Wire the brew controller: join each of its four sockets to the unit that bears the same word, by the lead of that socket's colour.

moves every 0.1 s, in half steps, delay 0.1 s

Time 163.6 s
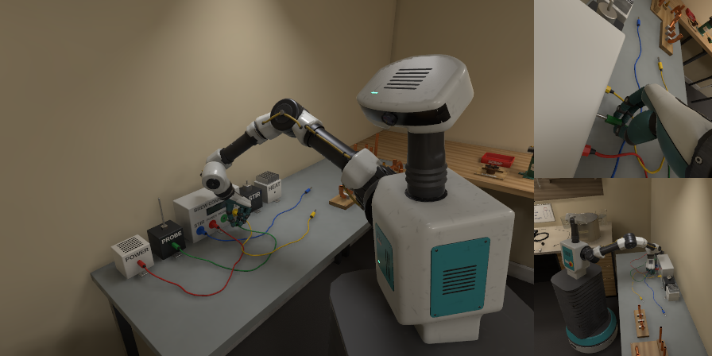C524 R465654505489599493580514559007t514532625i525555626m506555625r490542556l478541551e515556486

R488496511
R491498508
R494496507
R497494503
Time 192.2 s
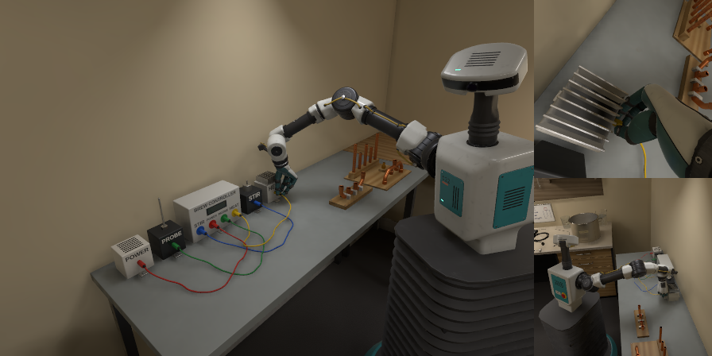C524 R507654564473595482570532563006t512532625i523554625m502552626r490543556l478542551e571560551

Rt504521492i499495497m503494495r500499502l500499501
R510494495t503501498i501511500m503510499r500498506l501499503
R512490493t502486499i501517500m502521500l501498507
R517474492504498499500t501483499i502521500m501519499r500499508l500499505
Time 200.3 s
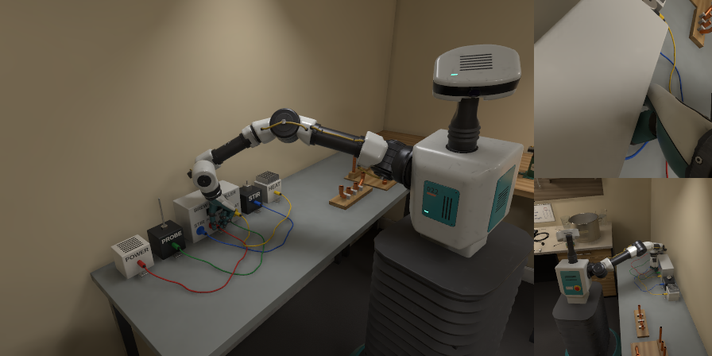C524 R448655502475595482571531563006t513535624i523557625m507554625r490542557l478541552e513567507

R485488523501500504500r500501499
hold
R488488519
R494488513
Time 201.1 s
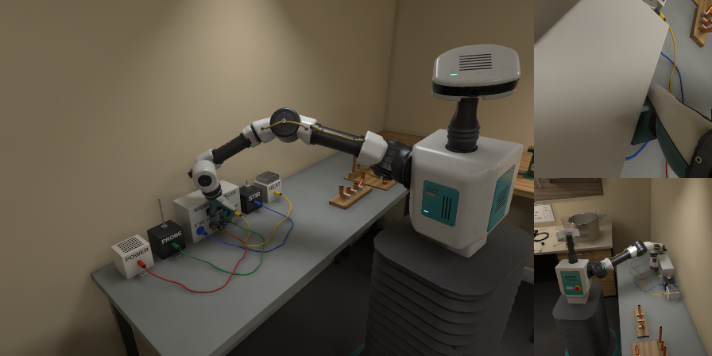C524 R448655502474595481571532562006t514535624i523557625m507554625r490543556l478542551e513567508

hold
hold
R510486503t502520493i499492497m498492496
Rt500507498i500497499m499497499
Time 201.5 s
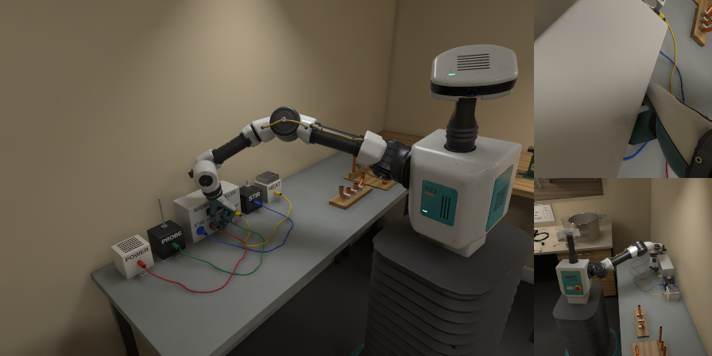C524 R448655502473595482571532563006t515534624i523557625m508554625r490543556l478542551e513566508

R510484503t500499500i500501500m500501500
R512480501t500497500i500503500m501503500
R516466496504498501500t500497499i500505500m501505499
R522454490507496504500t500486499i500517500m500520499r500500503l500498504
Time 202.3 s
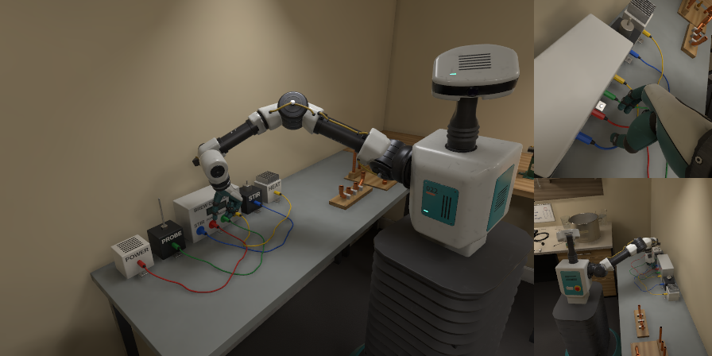C524 R455640496468594492562527574045t514516624i523576626m507577625r490541561l478540556e518556511

R567444434527458506500r500500502l500500502
R568460438524458503500
R555480455516466501500
R537496471510476501500r500500502l500500501
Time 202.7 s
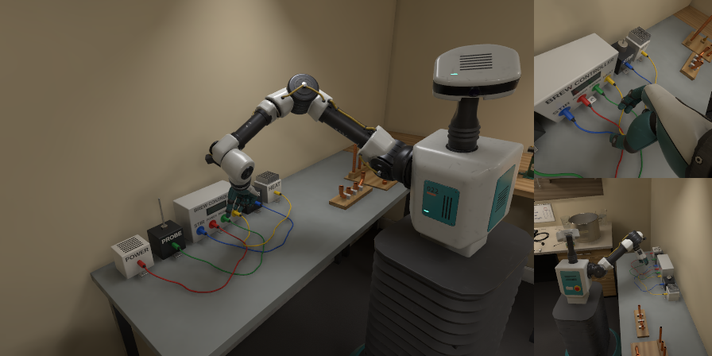C524 R467630484465594500537514592046t515516624i523577626m507578625r490541563l478540558e524543505

R520502489504488499500
Rr500500502
R502496499
Rr500499501l501499501
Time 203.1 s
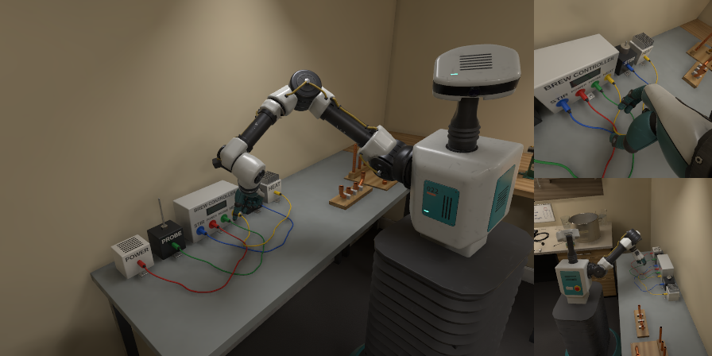C524 R471631482465594500529511595046t515516624i523577626m507578625r490541565l478540559e525539503

R502496499
hold
hold
R501498498
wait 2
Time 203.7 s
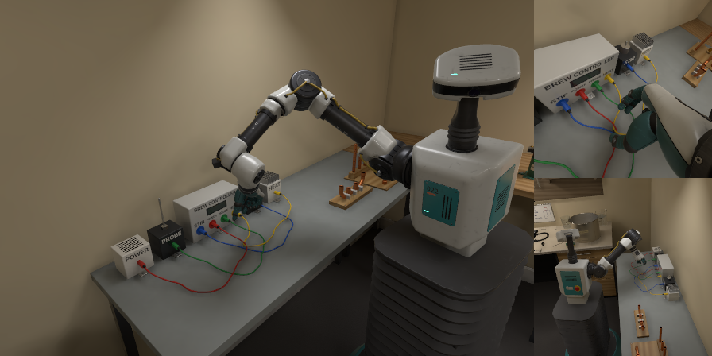C524 R470631481465594500530511595046t515516624i523577626m507578625r490540566l479539560e525539502

hold
hold
hold
hold
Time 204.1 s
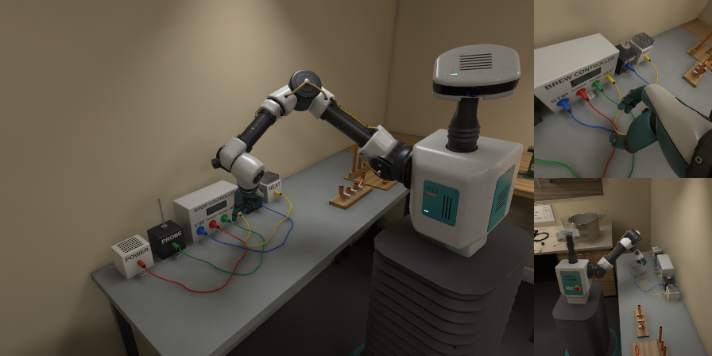C524 R470631481465594500530511595046t515516624i523577626m507578625r490540566l479539560e525539502

hold
hold
hold
hold
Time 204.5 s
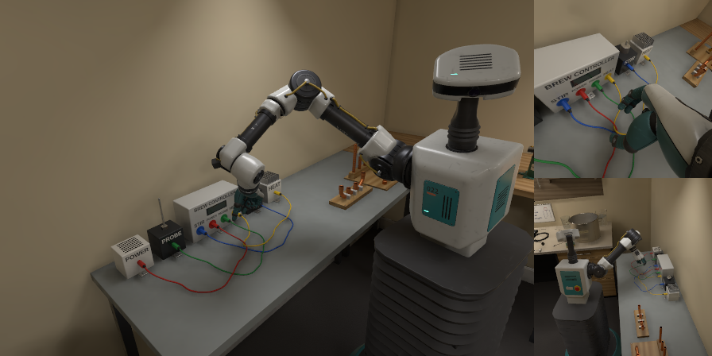C524 R470631481465594500530511595046t515516624i523577626m507578625r490540566l479539560e525539502

done
